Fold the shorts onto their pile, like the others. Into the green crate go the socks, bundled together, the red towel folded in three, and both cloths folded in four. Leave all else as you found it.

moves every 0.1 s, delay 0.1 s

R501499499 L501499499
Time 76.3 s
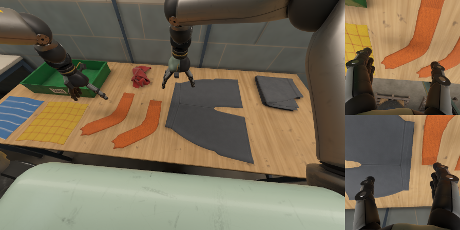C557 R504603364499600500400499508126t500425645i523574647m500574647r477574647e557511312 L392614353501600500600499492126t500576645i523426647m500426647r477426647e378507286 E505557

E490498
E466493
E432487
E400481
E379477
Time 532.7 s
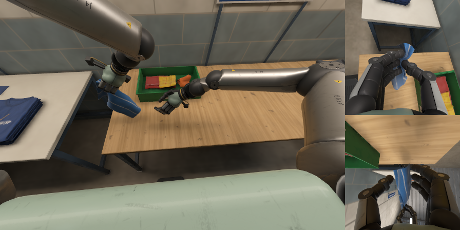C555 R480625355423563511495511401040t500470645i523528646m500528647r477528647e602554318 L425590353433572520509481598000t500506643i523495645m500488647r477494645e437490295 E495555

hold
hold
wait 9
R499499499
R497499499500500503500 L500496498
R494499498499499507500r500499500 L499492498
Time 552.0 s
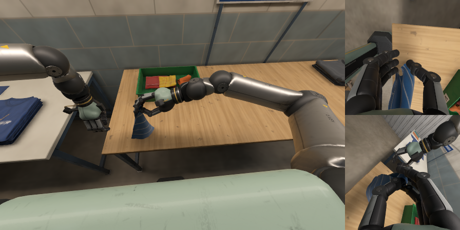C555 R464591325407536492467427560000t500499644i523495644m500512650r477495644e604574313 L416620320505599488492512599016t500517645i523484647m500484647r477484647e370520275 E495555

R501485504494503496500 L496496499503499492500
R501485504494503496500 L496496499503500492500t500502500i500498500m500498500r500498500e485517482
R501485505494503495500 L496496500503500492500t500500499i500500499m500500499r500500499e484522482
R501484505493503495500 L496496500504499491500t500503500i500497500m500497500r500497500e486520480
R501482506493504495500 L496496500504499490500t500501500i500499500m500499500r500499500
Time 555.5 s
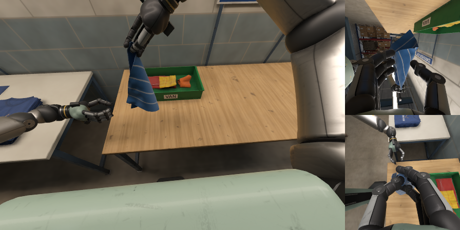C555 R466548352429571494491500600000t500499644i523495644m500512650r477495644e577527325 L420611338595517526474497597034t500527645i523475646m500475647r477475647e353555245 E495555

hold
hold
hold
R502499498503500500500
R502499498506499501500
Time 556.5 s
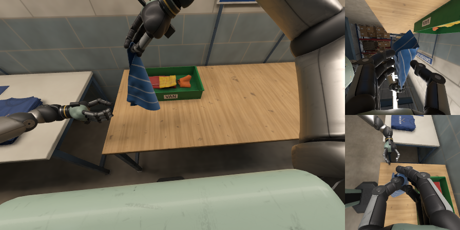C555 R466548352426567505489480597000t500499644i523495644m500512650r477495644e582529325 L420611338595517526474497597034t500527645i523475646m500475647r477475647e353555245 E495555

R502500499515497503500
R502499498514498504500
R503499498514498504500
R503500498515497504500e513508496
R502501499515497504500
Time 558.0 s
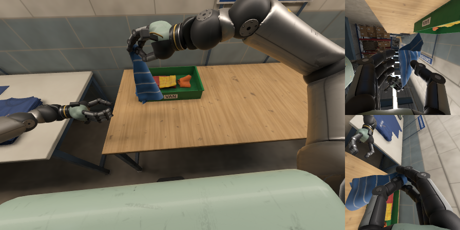C555 R467548354412531537490413549000t500499644i523495644m500512650r477495644e602546319 L420611338595517526474497597034t500527645i523475646m500475647r477475647e353555245 E495555

R502500499515498504500
R502500499514497504500
R502500500514497504500
R502500500515497504500
R502500499515497504500e507516494
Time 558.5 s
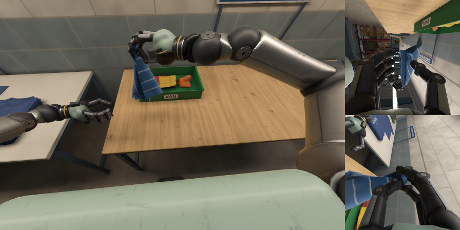C555 R468548354409514539495403523000t500499644i523495644m500512650r477495644e606556316 L420611338595517526474497597034t500527645i523475646m500475647r477475647e353555245 E495555

R502500499514498504500
R502499499511499503500
R502500499507499502500
R501499499503499502500
hold
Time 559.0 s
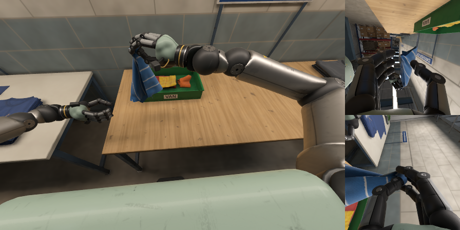C555 R468548354408501538499400501000t500499644i523495644m500512650r477495644e608563313 L420611338595517526474497597034t500527645i523475646m500475647r477475647e353555245 E495555

R501499499
hold
hold
hold
hold
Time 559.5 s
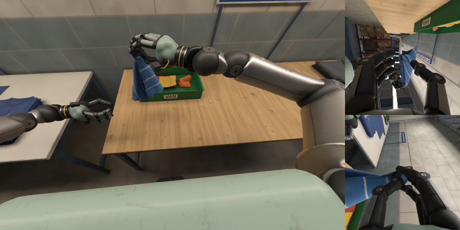C555 R468548354407500538500400500000t500499644i523495644m500512650r477495644e608564313 L420611338595517526474497597034t500527645i523475646m500475647r477475647e353555245 E495555

hold
hold
hold
hold
hold
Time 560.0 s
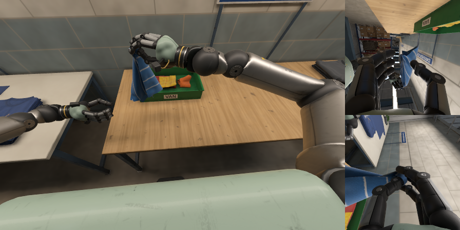C555 R468548354407500538500400500000t500499644i523495644m500512650r477495644e608564313 L420611338595517526474497597034t500527645i523475646m500475647r477475647e353555245 E495555

hold
hold
hold
hold
R501497499 L503499499500500497500t500501500i500499500m500499500r500499500
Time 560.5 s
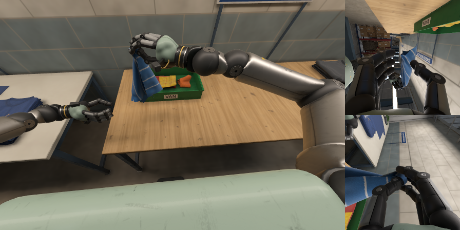C555 R468548354407500538500400500000t500499644i523495644m500512650r477495644e608564313 L420611338595517526474497597034t500527645i523475646m500475647r477475647e353555245 E495555

R499494500500501500500 L505499499500499494500i500498500m500498500
R498491502500503499500 L507500500499497491500r500499500
R498489503501504499500 L509500500498495488500t500502500r500499500
R497488503501504500500 L511500499499495486500r500499500
R497488503500504501500 L511499499499495485500i500499500m500499500r500498500
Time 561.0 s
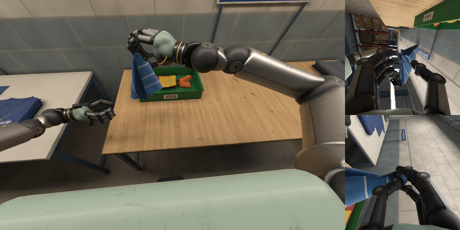C555 R467545356409500541499400500000t500499644i523495644m500512650r477495644e606562315 L423611339595505530470503595037t500528645i523473647m500473647r477474647e354559247 E495555

R498489503500504500500 L511499500499495485500t500501500
R498489503500504500500 L512499501499496485500t500501500i500499500m500499500
R497489502500504500500 L512499501498496485500t500501500i500499500m500499500
R497490502500504500500 L512499500498495485500t500502500i500498500m500498500r500499500
R498491502500504500500 L512498500499495486500i500499500m500499500
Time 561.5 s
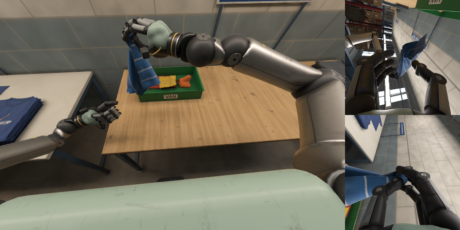C555 R464539358412500548500400500000t500499644i523495644m500512650r477495644e602558318 L428610339591480537465514593039t500529645i523472647m500472647r477472647e357570252 E495555

R498490502500504500500 L513498501499495486500i500499500m500499500r500499500
R498491502500504500500 L513498501499495485500i500499500r500499500
R498492502500504500500e493492505 L513497501498495485500t500501500m500499500r500499500
R498492501501505500500e492492505 L514497501498496485500i500499500r500499500
R498493500501504500500e492495504 L514497501499496486500t500501500i500499500m500499500r500499500
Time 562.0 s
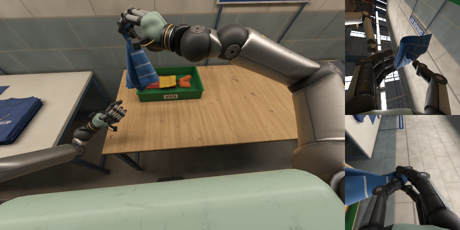C555 R463535360416500554500400500000t500499644i523495644m500512650r477495644e598554321 L434609340578458546462527589042t500531645i523471647m500471647r477471647e362583256 E495555

R498494500500504500500e492495504 L514498502499495486500m500499500e515529501
R498494501500504500500e492494504 L514497502499495486500t500501500i500499500m500499500r500499500e516531496
R498495501500504500500e492495504 L514497501498495485500t500501500m500499500e518531495
R498495500500504500500e492495504 L514495502498495485500t500501500i500499500m500499500r500499500e520530496
R498496500500503500500e493496503 L514496503499496486500t500501500r500499500e521530496
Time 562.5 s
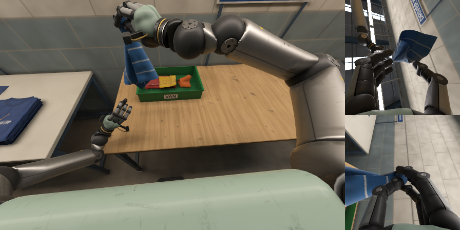C555 R461532361420500561500400500000t500499644i523495644m500512650r477495644e594551323 L440607342559440553464540584044t500532645i523470647m500470647r477470647e370598256 E495555

R498496501500503500500 L514495504499496486500t500501500i500499500m500499500r500499500e523530496
R498495501500504500500 L514494505498495486500t500501500r500499500e525529496
R498495500500504500500 L515493506498495486500t500501500i500499500m500499500r500499500e527528496
R498496500500503500500 L515493507498496485500t500501500e530528496
R498497500500503500500 L515493507498496485500t500501500i500499500m500499500r500499500e532527496
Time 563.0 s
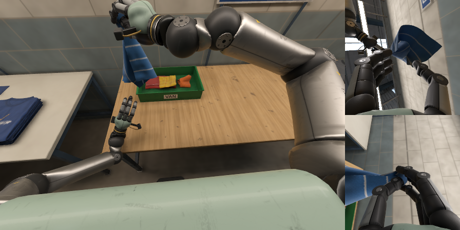C555 R459530362425500566499400500000t500499644i523495644m500512650r477495644e589548325 L447605345536428559470551580046t500533645i523469647m500469647r477469647e382614253 E495555

R499497500500503501500 L515492507498495486500t500501500e533525496
R498496499500503500500 L515491508498495486500e536525496
R498496499501504500500 L515491509499496486500e540523496
R498497499501504500500 L515491509499496486500t500501500i500499500m500499500r500499500e542521498
R499499500500503500500 L515490510498495486500e541517502
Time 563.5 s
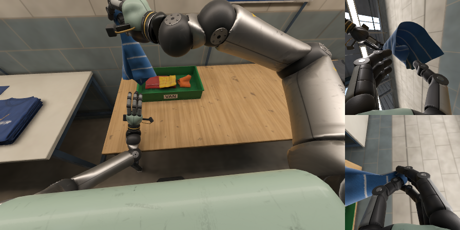C555 R458528363429500570500400500000t500499644i523495644m500512650r477495644e585546326 L454601350511423563479561577048t500533645i523468647m500468647r477468647e401627251 E495555

R498498499500503500500 L515490509498496486500
L511492507499497490500
R499499499500502500500 L506495504499498494500
L502497501
hold
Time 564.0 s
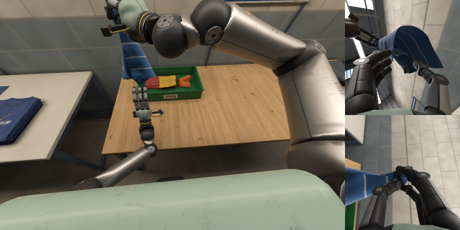C555 R457528363432500573500400500000t500499644i523495644m500512650r477495644e581544327 L459597355490425565487566574049t500534645i523467647m500468647r477467647e418633253 E495555

L500499499
hold
hold
hold
hold
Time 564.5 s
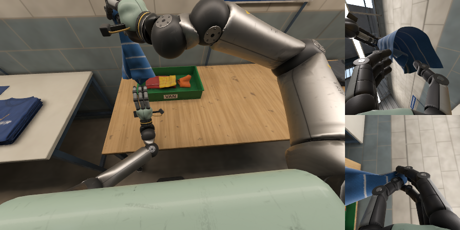C555 R457528363432500574500400500000t500499644i523495644m500512650r477495644e581544328 L459597355490425566487566574049t500534645i523467647m500468647r477467647e419634253 E495555

hold
hold
hold
hold
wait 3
L500499499500500499500
